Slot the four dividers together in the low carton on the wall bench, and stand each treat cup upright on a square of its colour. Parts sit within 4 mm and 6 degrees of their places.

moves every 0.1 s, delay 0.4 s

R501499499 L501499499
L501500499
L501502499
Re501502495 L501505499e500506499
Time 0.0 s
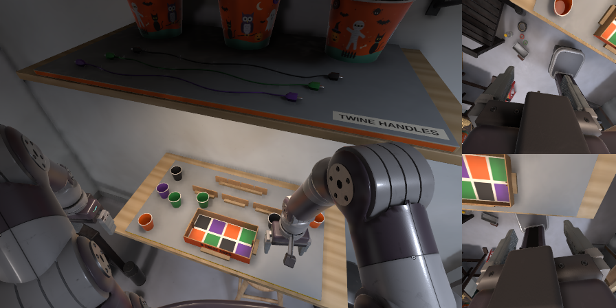C544 R542672321500600499600500493094e545551293 L398656333500600500600500493094e429547296

Re501504491 L501508499e501510499
Re501505488 L501510498e501512499
R501498498e502505488 L500511498e500513499
Re502506487 L500515499e500516499
Re502508486 L501517499e500518500
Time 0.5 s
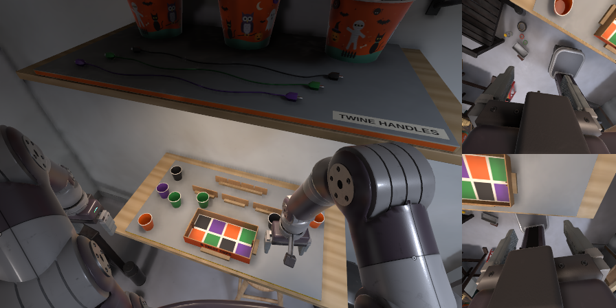C544 R542671321500600499600500493094e545550293 L399656333500600500600500493094e428548296

Re502509486 L501518499e500519500
Re502509486 L501519499e499519501
R501499499e502509487 L501520499e499519502
Re502509487 L501519499e499518501
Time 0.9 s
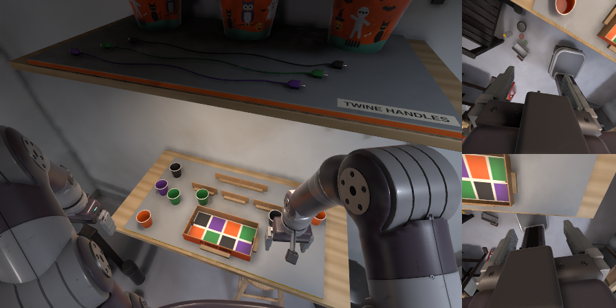C544 R542665321500600500600500493094e546547287 L398656333500600500600500493094e428548296

Re502510488 L500517499e500517501
Re501510488 L501515499e500516500
Re501510489 L501514499e500515500
Re501510489 L501514499e500515500
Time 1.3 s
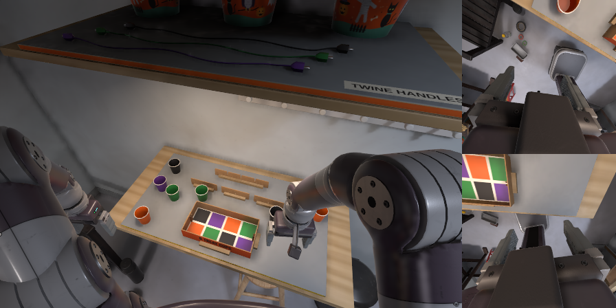C544 R542657321500600500600500493094e546543281 L398657333500600500600500493094e428548296

R501500499e501510490 L501514499e501516499
Re501511490 L500514500e500516500
Re501511490 L500513500e500515500
Re501511490 L501512499e501514499
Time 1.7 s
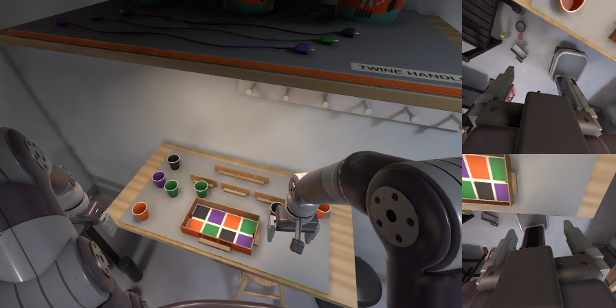C544 R542651321500600499600500493094e547540276 L399658333500600500600500493094e428549297

R501500499e502512490 L501510499e502513498
Re501511491 L501508499e502512497
Re500507495 L501505499e501508498
Le500502500
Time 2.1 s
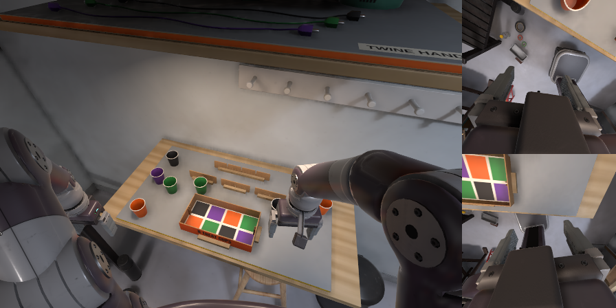C544 R542644321500600499600500493094e548539272 L398658333500600500600500493094e428549297

Re500500501 Le500500500
hold
hold
hold
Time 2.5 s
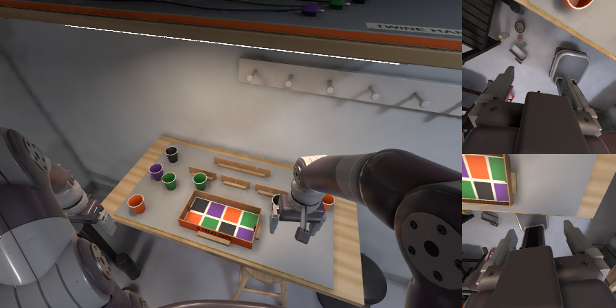C544 R542639322500600499600500493094e548537268 L399656333500600500600500493094e429548296

B502502497
B510508487
B522517470
B534526455
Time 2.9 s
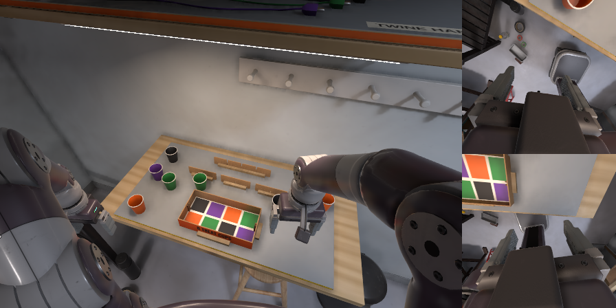C544 R542639322500600499600500493094e548537268 L399656333500600500600500493094e429548296

B542532445
B544533443
B541531446
B533525456
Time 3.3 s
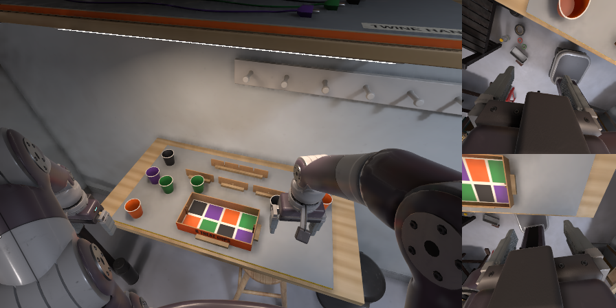C543 R541638322499600500600501494094e547537271 L398655334499600501600501493094e427548298

B522517470
hold
hold
hold
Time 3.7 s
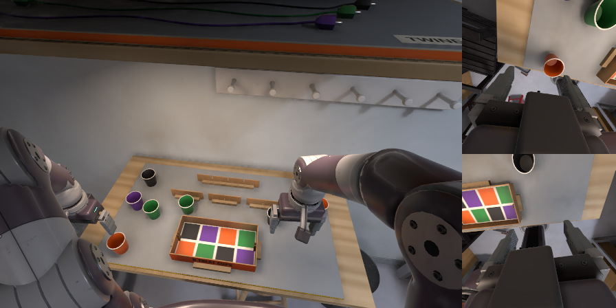C544 R542639321500600499600500493094e549537267 L399657332500600500600500493094e430548294

hold
hold
hold
L500500500
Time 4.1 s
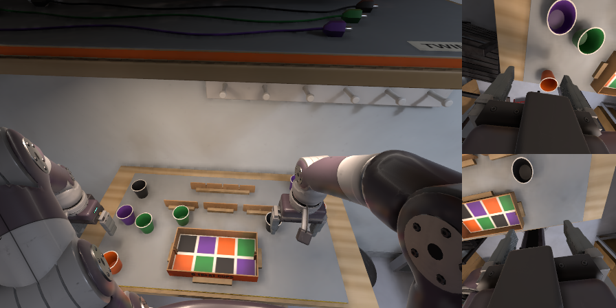C544 R542639320500600499600500493094e549537266 L399656332500600500600500493094e430548294

hold
hold
hold
R507504499 L507500504500503500460
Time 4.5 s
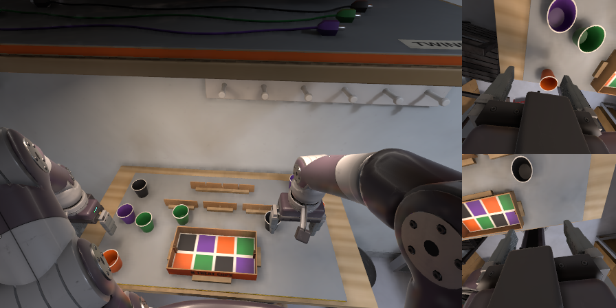C544 R542639321500600499600500493094e548537268 L399656333500600500600500493094e429548295

R516509499e502498507 L516501510500508500460e503501502
R530517498 L531503518500514500460e513501510
R542524498e510501520 L543504525500520501470e509501508
R550529498 L550505530500523500500
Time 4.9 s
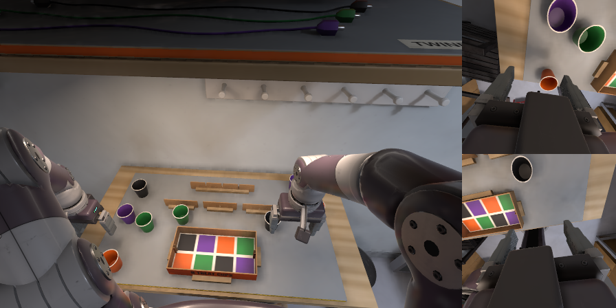C544 R542639322500600499600500493094e548537268 L398656333500600500600500493094e429548296

R553530497 L551505533501525500500
R552529497 L553506532501525500500
R547526497501501498500 L552505532501525500500
R535520497 L552506532501525499500
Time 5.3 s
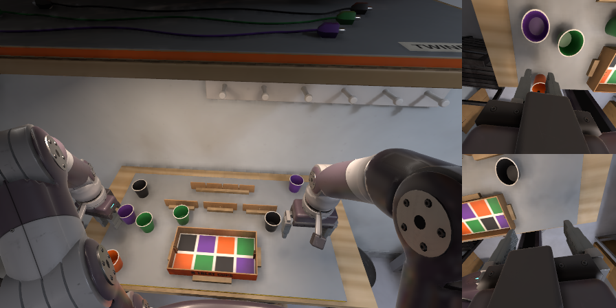C544 R553646321499600499600501493094e551538274 L410658340499600500597501474024e434549300

R523513497 L552506533501526499500
R511505499 L552506532501526499500
L552506533501525499500
R500499499 L552506533501525499500
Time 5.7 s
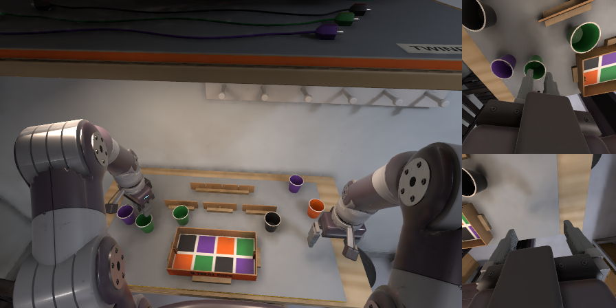C544 R573659320499600500600501493094e560543283 L432661354498600500581502441024e444553308

L552505533501525499500
L552506532501525499500
L552506532501525499500
L550506532501525499500
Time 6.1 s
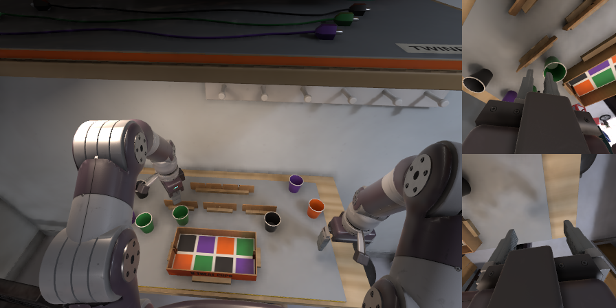C544 R579663319500600500600500493094e563546286 L454664368499600501554501416024e455559317

L546506530501523499500
L534506522501517499500
L520505513501511499500
L508503505
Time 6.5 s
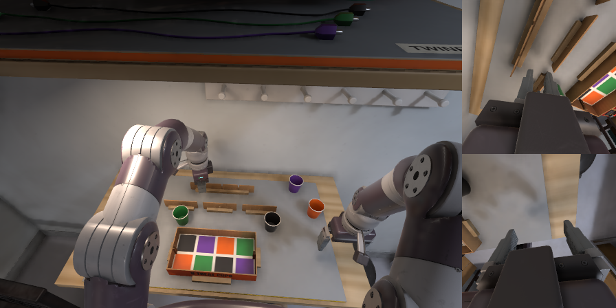C544 R579663319500600500600500492094e563545286 L476667382499600501520501402024e467569325

hold
hold
L500499500
hold
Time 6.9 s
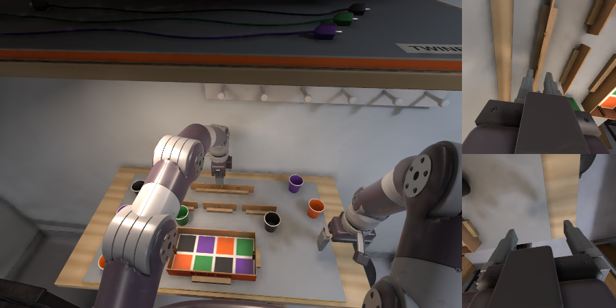C544 R579663319500600500600500493094e563545285 L491669391500600501494501400024e474580331

hold
hold
L498499498
R499498498 L498498498
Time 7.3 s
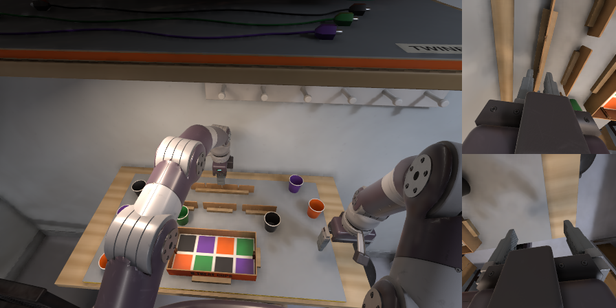C544 R579663319500600500600500492094e563545286 L492670392500600502493502400024e475580331

hold
hold
hold
Re498504496 L500508499
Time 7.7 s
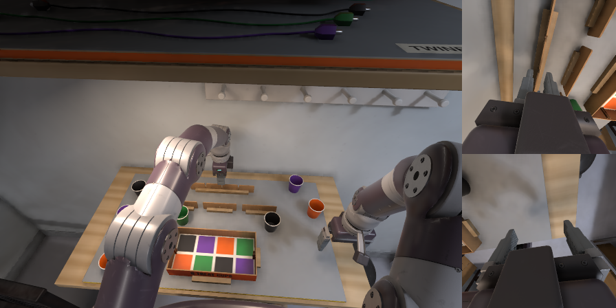C544 R579663319500600500600500492094e563545286 L492670391500600502493502400024e475580331

L501516499499501500500
L501523499498501500500
L500524500499500500500
L500520499
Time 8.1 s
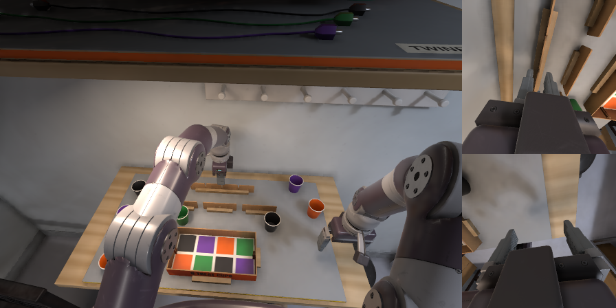C544 R579662319500600500600500492094e563545285 L492670391500600502493502400024e475580331

L500509499
L499502498
L499500498
hold
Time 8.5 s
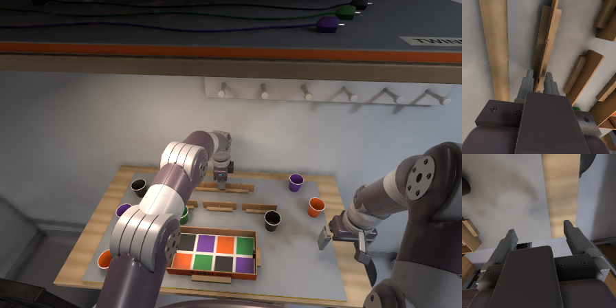C544 R579661319500600500600500492094e562544284 L492678391500600500492500400024e475586333

L500499500500500500476
hold
L499499499
hold
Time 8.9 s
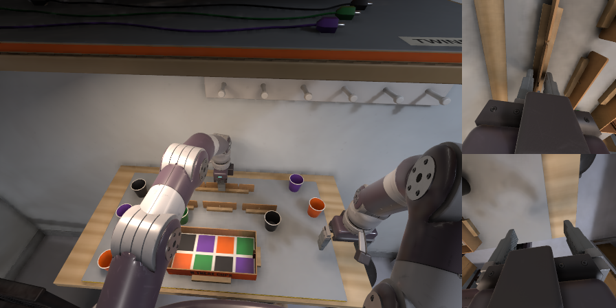C544 R579661319500600500600500492094e562544284 L492680391500600500492500400024e476587334

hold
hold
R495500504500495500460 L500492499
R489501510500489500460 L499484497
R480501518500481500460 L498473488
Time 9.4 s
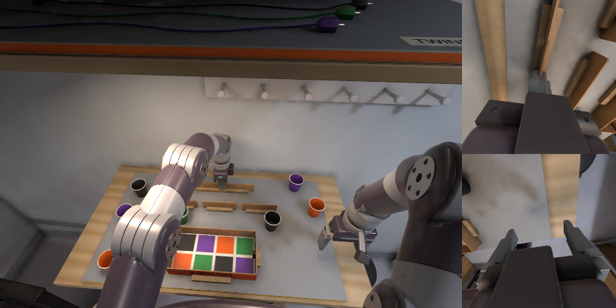C544 R579661319500600500600500492094e562544284 L492680391500600500492500400002e476587334

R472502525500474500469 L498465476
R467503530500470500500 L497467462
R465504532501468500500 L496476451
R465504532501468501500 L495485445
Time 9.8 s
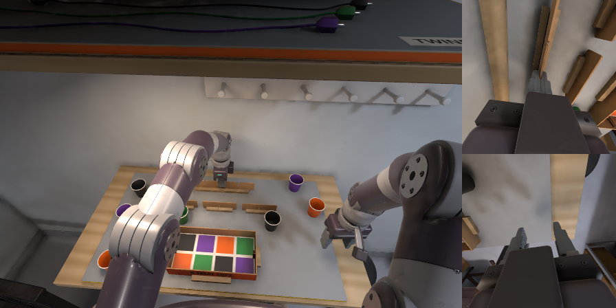C544 R576661322500600500600500503046e562545285 L492676391500600500492500400004e475585333

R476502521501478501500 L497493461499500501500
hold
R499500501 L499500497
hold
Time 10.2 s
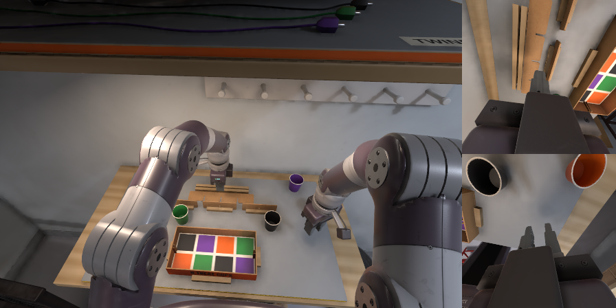C544 R563663335501600499589500546024e556548294 L491664374500600501493501400000e474567322

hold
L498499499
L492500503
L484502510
